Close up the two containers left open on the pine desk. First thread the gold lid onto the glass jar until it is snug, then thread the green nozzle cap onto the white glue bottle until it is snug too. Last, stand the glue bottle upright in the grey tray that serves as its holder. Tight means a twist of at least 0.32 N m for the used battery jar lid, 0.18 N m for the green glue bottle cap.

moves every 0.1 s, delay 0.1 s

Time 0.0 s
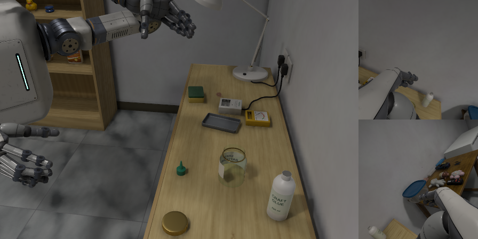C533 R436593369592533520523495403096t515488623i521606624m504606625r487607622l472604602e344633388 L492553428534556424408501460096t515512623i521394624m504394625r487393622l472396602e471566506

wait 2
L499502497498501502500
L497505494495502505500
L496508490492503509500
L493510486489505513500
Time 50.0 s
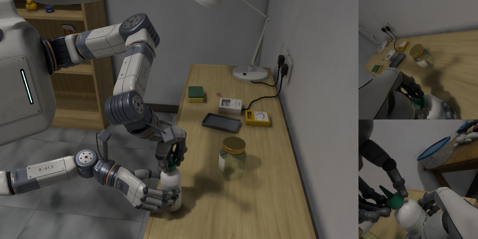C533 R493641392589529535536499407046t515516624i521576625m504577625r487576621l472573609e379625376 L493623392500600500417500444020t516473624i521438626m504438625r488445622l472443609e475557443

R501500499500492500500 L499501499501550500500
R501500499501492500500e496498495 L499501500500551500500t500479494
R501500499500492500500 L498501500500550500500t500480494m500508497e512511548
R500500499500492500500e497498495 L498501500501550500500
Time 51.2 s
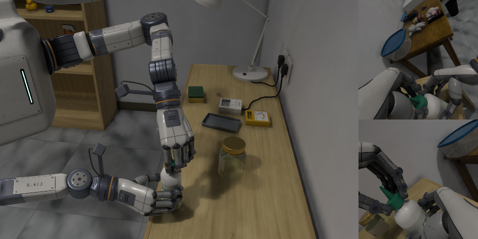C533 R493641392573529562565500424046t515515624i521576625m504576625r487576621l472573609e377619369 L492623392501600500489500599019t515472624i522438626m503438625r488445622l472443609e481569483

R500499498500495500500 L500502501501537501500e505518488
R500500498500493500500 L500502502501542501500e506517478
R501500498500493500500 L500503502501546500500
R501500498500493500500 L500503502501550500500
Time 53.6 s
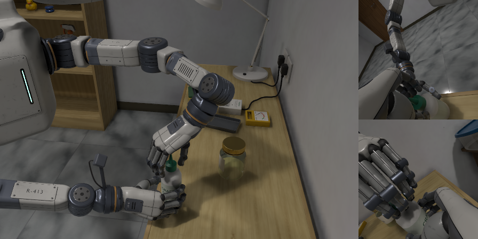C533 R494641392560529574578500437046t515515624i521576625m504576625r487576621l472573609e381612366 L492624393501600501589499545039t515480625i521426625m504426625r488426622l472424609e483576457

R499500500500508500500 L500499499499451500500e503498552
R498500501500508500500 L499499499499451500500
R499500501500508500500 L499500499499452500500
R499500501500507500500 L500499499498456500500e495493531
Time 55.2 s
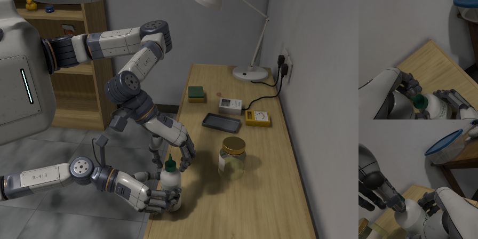C533 R493641392585530543545500411046t515515624i521576625m504576625r487576621l472573609e376628377 L493623392500600500400500506039t515480625i521426625m504426625r488426622l472424609e483568463

R500500502500508500500e503504509 L500501500500450500500e487489456
R499500501500508500500t500521496i498489498m500493498r501498500 L500501501500451500500e483483459
R499500501500508500500e504501505 L500499501500454500500e482485465
R500500501500506500500 L500499501500463500500
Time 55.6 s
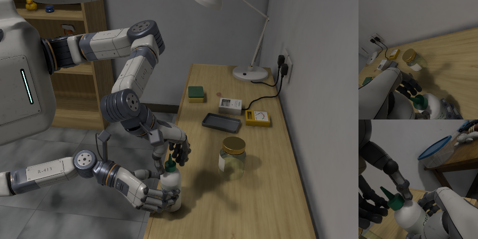C533 R493641392591529530532500405046t514515624i520576625m504576625r488576621l472573609e378630382 L493623392500600500429500430039t515480625i521426625m504426625r488426622l472424609e476562440

R500500501500504500500e503498501 L501499500500476500500
L500500500500489500500
hold
hold
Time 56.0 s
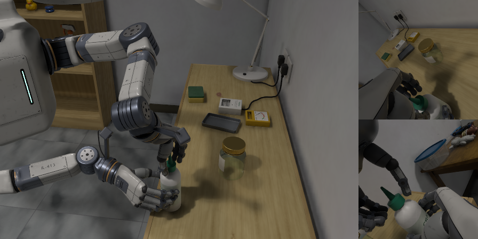C533 R493641392592529527528500404046t514515624i520576625m504576625r488576621l472573609e379629382 L493623392500600500446500416039t515480625i521426625m504426625r488426622l472424609e474563436

L500500500500500500500
Rt502529493i500485497m501491497r501496500 L500501500
Rt503532492i500484497m501490497 L500502500
Rt503533492i500483497m501489497l500499500 L500502499
Rr500495499
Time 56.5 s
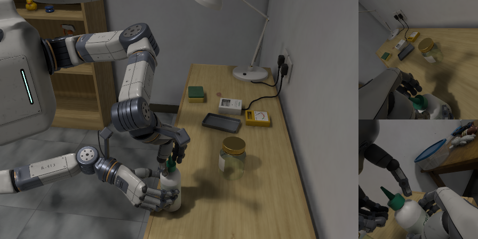C533 R493641392592529527528500404045t514516624i520576625m504576625r488576622l472572609e379629382 L493624392500600500446500416039t515480625i521426625m504426625r488426622l472424609e474564436

hold
Lt500494500i500504500m500505500r500505500l500504500
hold
Lt500494500i500504500m500505500r500505500l500504500
Lt500495500i500504500m500505500r500505500l500505500
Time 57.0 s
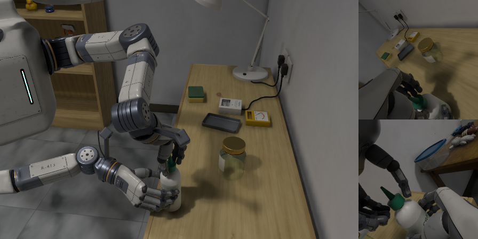C533 R493641392592529527528500404045t514516624i520576625m505576625r488576621l472572609e379629382 L493624392500600500446500416032t515476625i521429625m504430625r488430622l472427609e474564436

Lt500495500i500504500m500505500r500505500l500505500
Lt500500499i500504501m500505500r500505500l500506500
Li500504500m500505500r500505500l501506500
Li500505500m499500500r500505500l501506500
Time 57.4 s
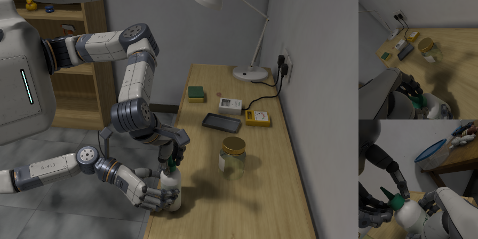C533 R493641392592529527529500404045t515516624i520575625m505576625r488576621l472572609e379629382 L493624392500600500446500416024t515474625i521434626m504435626r488436622l472434610e474564436

Li500506500r500505500l500506500
Lt499500500i500503500m500499499r500506500l500506500
Lt500490498i500504498m501505499r500502500l500502500
Lt502480495i500509496m501507498
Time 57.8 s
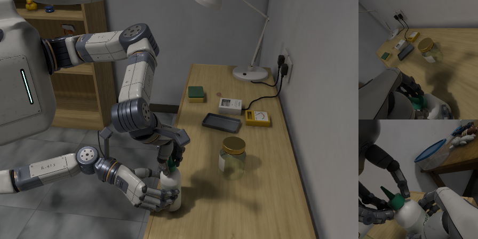C533 R493641392592529527528500404045t515516624i520576625m505576625r488576621l472572609e379629382 L493624392500600500446500416024t515475624i521437626m504435625r488443622l472442610e474564436

L499500500500501500500t503472491i500513495m500509497
R500500500500498500500 L499500500500510500500t502477493i499512496m500507497e501494505
R500500499500495500500e499494490 L500500500500521500500t501480494m500508497r500501500l500501500
R501500499500493500500e498492487 L500500500500532500500i499513496
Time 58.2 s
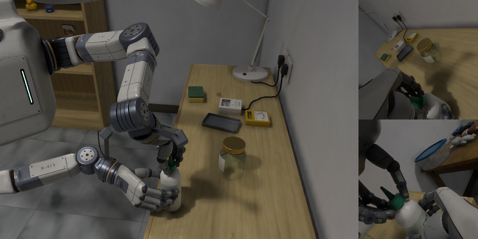C533 R493641392591529529531500405045t515516624i520575625m505576625r488576621l472572609e378628380 L493624392500600500438500422019t516472624i521437625m504437625r488443622l473441610e475562439

R501500498500492500500 L500500500500541500500
R501500498500491500500 L500500500500546500500t501479493i500514496m501508497
R501500498500490500500 L500501500501547500500t501476492i499515495m501509497
R500500498500490500500 L499501500501546500500t501473490i499517494m501510497e508499539
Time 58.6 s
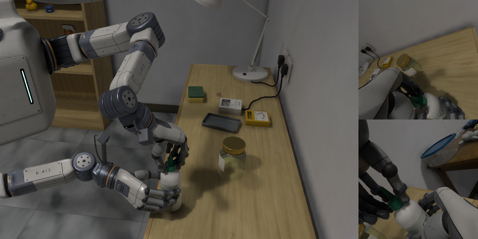C533 R493641392587529540542499409045t515516624i520575625m505576625r488576621l472572609e377625375 L493624392501600500404500474019t516472624i521437626m504437625r488444622l472442610e479560453

R500500498500490500500t503533491i500483496 L499501500500546501500t501471489m501510496
R501500498500490500500 L499501501500547501500
R501500499500490500500 L500501501501546500500t501472489
R501499499500491500500 L500501501501545500500e501512538
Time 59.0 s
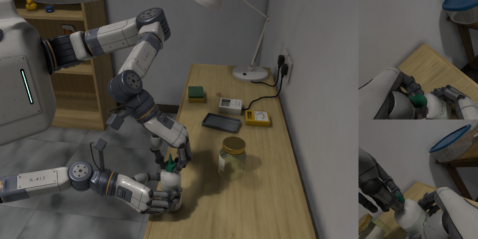C533 R493641392579529553556499417045t515515624i520575625m505576625r488575621l472572609e377622370 L493624392500600500410500543019t516471624i521437626m504437626r488444622l472442610e481563471

R501499499500491500500 L500501501500544501500
R501499499500491500500 L500501502500541501500
R501500498500492500500 L501502501500538501500
R501500498500493500500 L501502501500536501500
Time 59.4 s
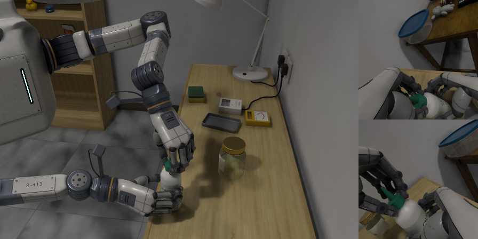C533 R493641392571529564567499425045t515515624i520575625m505576625r488575621l472572609e378617367 L492624392501600500454500589019t516471624i521437626m504437626r488444622l472442610e481568482

R501499499500493500500 L501502501500535500500
R501499499501493501500 L501502502501535500500e503512494
R501499499500492501500 L501502502501537501500e505516487
R501500499500491500500 L500502502501541501500i499518493m500512495
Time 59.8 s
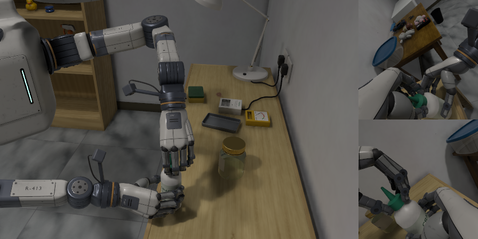C533 R493641392565529570573500432045t515515624i520575625m505576625r488575621l472572609e379614366 L492624392501600500499500600019t516471624i522437626m504437626r488444622l472442610e481571482

R501500499500492500500 L500502501501540501500
R501500499500493500500 L500502501501535501500
R500500499500495500500 L500502501501526500500
R500500499500497500500 L500501501501513500500
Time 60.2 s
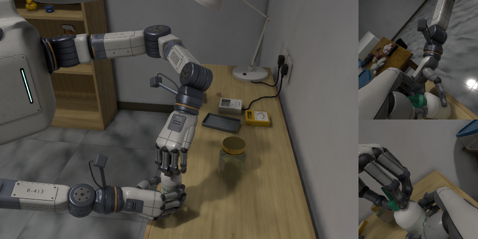C533 R494641392556529577581500441045t515515624i520575625m505576625r488575621l472572609e383611366 L492624392500600500553500585018t515471624i522438625m504437625r488444622l472442610e483575473

hold
hold
L500502500501510500500
L500502501501521500500
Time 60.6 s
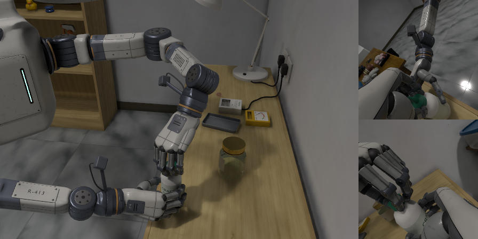C533 R494641392554529579582499443045t515515624i520575625m505576625r488575621l472572609e383610367 L492624392500600500564500577018t515471624i522438625m503437625r488444622l472442610e484575468

L500501501500526500500
L500501501500527500500
L500501500501526500500
L500501500501525500500
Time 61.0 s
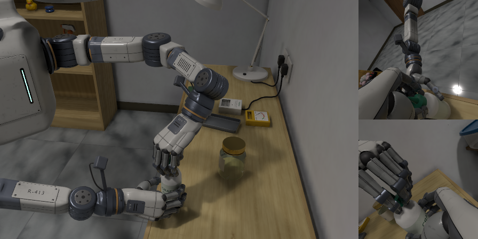C533 R494641392554529579582499443045t515515624i520575625m505576625r488575621l472572609e383610367 L493624393500600499586500552018t516471624i522438625m503437625r488444622l472442610e483576459

L500501500501523500500
L500501500501520500500
Ri500483497m500491498r499497500 L500501501501518500500
L500501501501517500500t496474490
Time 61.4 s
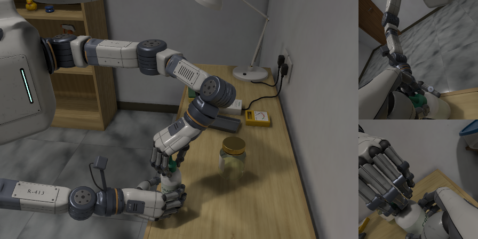C533 R494641392555529578582499443045t516515625i520575625m505576625r488575621l472572609e383610367 L493624392500600500598500520017t520470624i522438625m503439625r488444622l472442610e481577447

L500501501500514499500
L500501500500511499500t493474490
L500501501501507500500
hold
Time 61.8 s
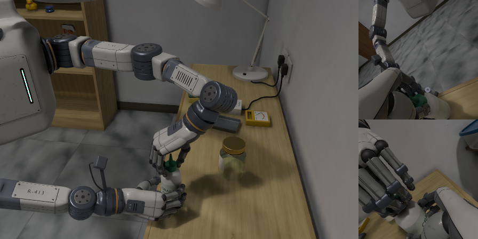C533 R494641392555529578582499443045t516515625i521575625m504576625r487575621l472572609e383610367 L493624393500600499600500499016t522470624i522438625m503439625r488444622l472442610e478577440

Lt491474490
Rt501534491m500491498r501496499
L500501500500501500500
L500500500500505500500
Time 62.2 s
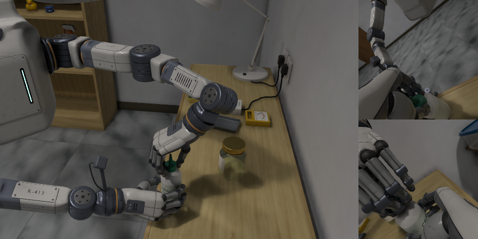C533 R494641392555529578582499443045t516515625i521575625m504576625r488575621l472572609e383610367 L493624393500600500600500497016t521470624i522438625m503439625r488444622l472442610e477577438

L500500500500509499500t490474490
L500501500500511499500
L500500501500511500500t488474490e492492486
hold
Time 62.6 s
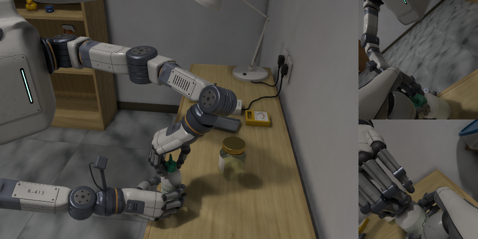C533 R494641392555529578582499443045t516515625i521575625m504575625r488575621l472572609e383610366 L493624393500600500599500483016t521470624i522439625m503439625r488444622l472442610e475576434

hold
L500500500500501500500t488474489i498516494m502511495
hold
Lt487474489
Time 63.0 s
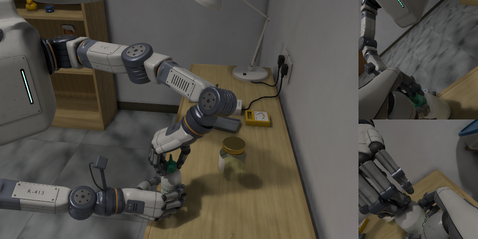C533 R494641391555529578582499442045t516515625i521575625m504575625r488575621l472572609e383610366 L493624393500600500598500482016t520471624i521439625m503439625r488444622l472442610e474575433

Lt495481494i500512496m501508496
Lt496493498i500504499m501503499
Lt500501500i500499500m500499500r500499500l500499500
Lt499503500i500497500m500497500r500496500l500496500
Lt499505500i500495500m500495500r500494500l500494500
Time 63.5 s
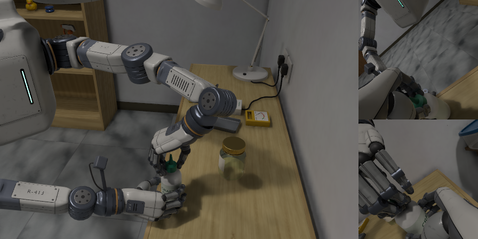C533 R494641391555529578582499443045t516515625i521575626m504576625r488575621l472572609e383610366 L493624393500600500598500482019t521472624i521437625m503438625r488443622l472442610e474575433

Lt496510500i500489500m500490500r500488500l500487500
Lt495508500i500491500m501490500l501489500
Lt496504500i500495500m501494500r500491500l501491500
R500500501 Lt497500500r500494500l500494500
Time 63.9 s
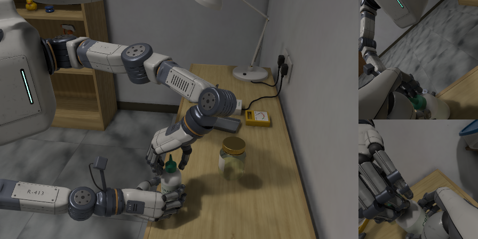C533 R494641391555529579582499443045t515515625i521575626m504576625r488575621l472572609e383610366 L493624393500600500598500481039t517481624i521427625m504427625r488431622l473429610e474575433

Rt500534491i500483496r500497500
L500500500500499500500
L500500500500490500500
L500500500500478500500
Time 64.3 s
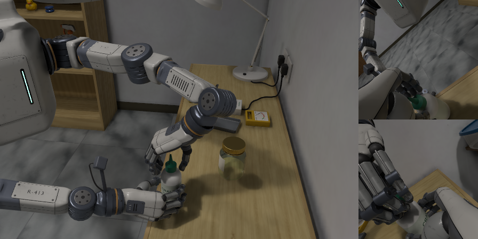C533 R494641392554529579582500443045t515515625i521575626m504576625r488576621l472572609e383610366 L493624393500600500599500484039t515480624i521427625m504426625r488426622l473424610e475575435

L500501500499469500500
L500500500499463500500
L500499500499460500500e514494548
L500499499499459500500
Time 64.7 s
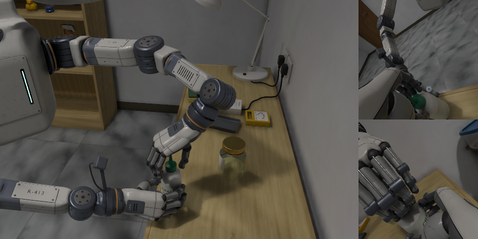C533 R494641392554529579582500443045t515516625i521575626m504576625r488576622l472572609e383610366 L493625393501600500597499524039t515480624i521427625m504426625r488426622l473424610e481574448

L500500500499460500500
R500500500 L500500500499460500500
L500500500500460500500e499494537
L500500499499460500500
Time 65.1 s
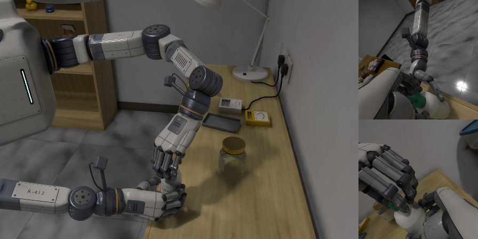C533 R494641392554529579582500443045t515516625i521575626m504576625r488576622l472572609e383610366 L493625393501600501559499581039t515480624i521427625m504426625r488426622l473424610e483571472

L500500499499465500500
L500500500499472500500
L499500500499484500500
L499500500500495501500
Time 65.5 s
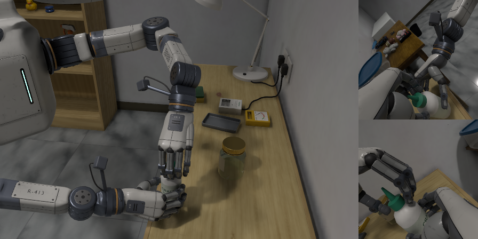C533 R494641392554529579582500443045t515516625i521575626m504576625r488576622l472572609e383610366 L493625392501600500515500599039t515480624i521427625m504426625r488426622l473424610e482570480

L500500500
hold
L500500500500500500500
L501500498
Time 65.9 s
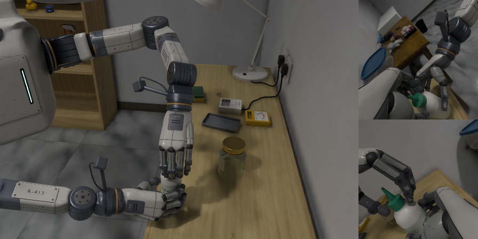C533 R494641392554529579582500443045t515516625i521575626m504576625r488576622l472572609e383610366 L492624392500600500514500599039t515480624i521427625m504426625r488426622l473424610e482570480

L501499497
hold
hold
Lt500495500i500505500m500505500r500506500l500503499
hold
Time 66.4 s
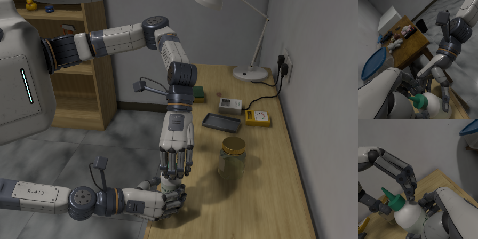C533 R494641392554529579582500443045t515516625i521575626m504576625r488576622l472572609e383610366 L493624392500600500514500599038t515480624i521427625m504426625r488426622l473424610e482570479

Rt502533491r500496499 Li500505500m500505500r500506500l500504500
Lt500497500i500505500m500505500r500506500l500505500
Lt500497500i500505500m500505500r500506500l500505500
Lt500497500i500505500m500505500r500506500l500505500
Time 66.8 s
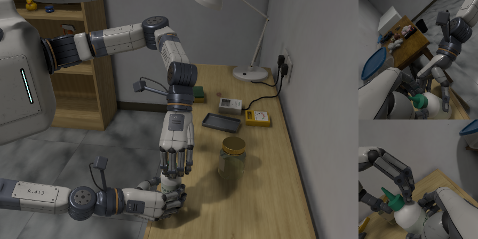C533 R494641392554529579582500443045t515516624i521575626m504576625r488576621l472572609e383610366 L493624392500600500514500599028t515476624i521433625m504432625r488434622l473429609e482570479

Lt500501500i500505500m500505500r500506500l500505500
Li500500499m500505500r500506500l500505500
Lm500505500r500506500l500505500
Lt500498500i500502500m500500499r500502500l500506500
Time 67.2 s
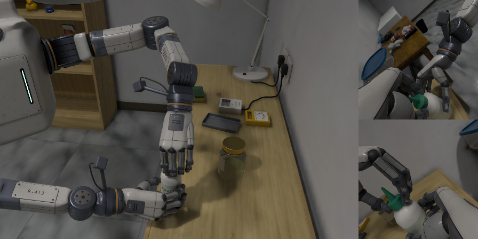C533 R494641392554529579582500443045t515516624i521575626m504576625r488576621l472572609e383610366 L493624392500600500514500599023t515476624i521436625m504439626r488443622l472436609e482570479

Lt501487498i500508499m500502499
L500501500t501481496i500511498m500504498
Lt501480494i499512496m500506497
Lt501480493i499513495m501507497
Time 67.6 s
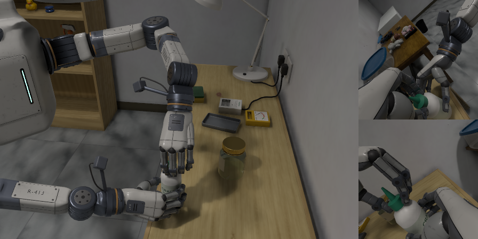C533 R494641392554529579582500443045t515516624i521575626m504576625r488576621l472572609e383610366 L493624392500600500514500599019t516473624i521438625m504439625r488444622l472442609e482570479

Lt501478493i499516495m501509497r500502500l500502500
Lt501477493
hold
Rt501526494i500487497m500493498r500497500 Lt502475492
Rt500509499i500496499m500497499r500499500 Lt502472490i498517493
Rt500499500i500501500m500501500r500501500l500501500 Lt503469489i498519493m500510496
Rt500497500i500503500m500503500r500503500l500504500
Rt500495500i500505500m500505500r500505500l500506500
Rt500485499i500516500m500516500r500516500l501517500
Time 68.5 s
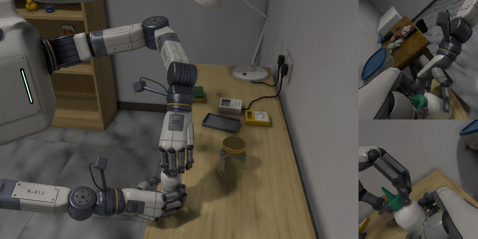C533 R494641392554529579582500443051t515513625i521578625m504579625r487578621l472574609e383610366 L493624392500600500514500599018t516473624i520438626m503440625r488446622l472443609e482570479

Rt500484500i500517500m500516500r500517500l501519498
Rt500489500i500512500
Rt500497500i500504500l500507497
hold
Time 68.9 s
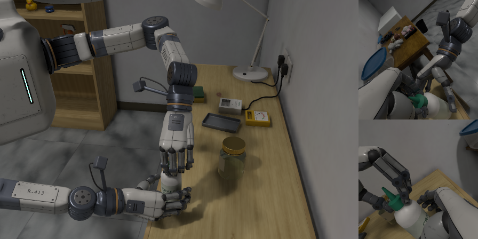C533 R494641392554529579582500443082t515498624i521595626m504595626r487595622l473593608e383610366 L493624392500600500514500599018t516472624i520438626m503440626r488446622l472443609e482570479

R499500499
R495498493 Lt502470488i500520492
R490495486
R485491478
R481487473 L500499500
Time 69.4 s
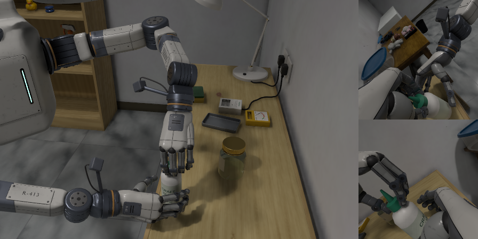C533 R490639387554529579582500443082t515498624i521596626m504595625r487596622l473593608e379608362 L493624392500600500514500599018t516472624i522438626m503440626r488446622l472443609e482570479

R478482470 L501490501
R477479470 L503481505500498500500
R477479474 L508477518499494500500e495494518
R479482480 L514481531500490500500e492500530
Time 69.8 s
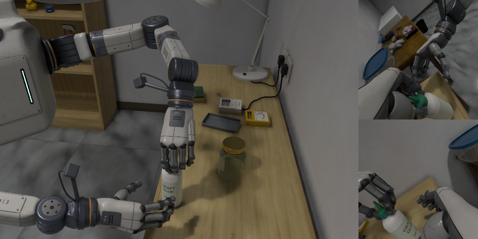C533 R481632374555529578582500443082t515498624i521596626m504595625r487596622l473593608e369601352 L494619394500600500511500599018t514472624i522438626m503439626r488446622l472443609e481569483

R484486484e485484489 L519489542500486500500
R489491489e491486493 L521496546500485500500
R495495495 L522499548501485500500
L522499548501485500500
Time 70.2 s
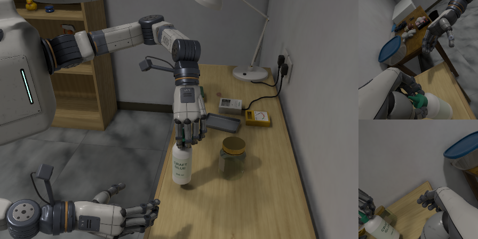C533 R475626368555529579582500443082t515498624i521596626m504595625r487596622l473593608e365596349 L501616409500600499493501600018t514472624i522438626m503439626r488446622l472443609e477573496

R500500500 L522499548500484500500
L523499548500484500500
L523499548501485500500
L523499548501485500500
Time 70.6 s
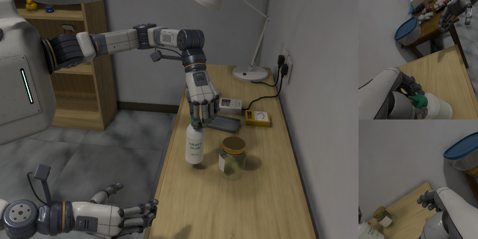C533 R475626368554529579582500443082t515498624i521596626m504595625r487596622l473593608e364595349 L512616433500600499467501594018t514472624i522438626m503439626r488446622l472443609e468585511

L522499548501484500500e486517513
L522499548501484500500t504471489i498521492e488515510
L522498548501485500500e489513508
L522498548501485500500e490509507
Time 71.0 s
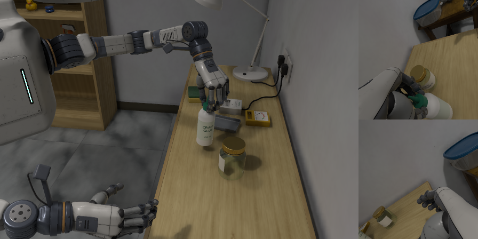C533 R475626368554529579582500443082t515498624i521596626m504595625r487596622l473593608e364595349 L521615452500600500448500585018t514472624i522438626m503439626r488446622l472443609e463590515

L522499547500484500500
L522499546501485500500
L520499543501486500500
L518499538501488499500
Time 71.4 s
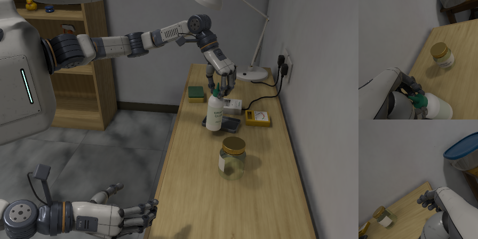C533 R475626368554529579582500443082t515498624i521596626m504595625r487596622l473593608e364595349 L531615473500600500429500571018t514472624i523438626m503439626r488446622l472443609e460593517

L514499530501490499500
L509498520500493500500t505471489i497521491
L505498510
hold
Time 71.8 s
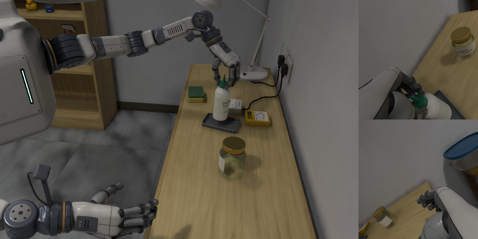C533 R475626368554529579582500443082t515498624i521596626m504595625r487596622l473593608e364595349 L537615487500600500419500559018t515472624i521438626m503439626r488446622l472443609e459592518

L500499499501500499500
hold
hold
L502509499
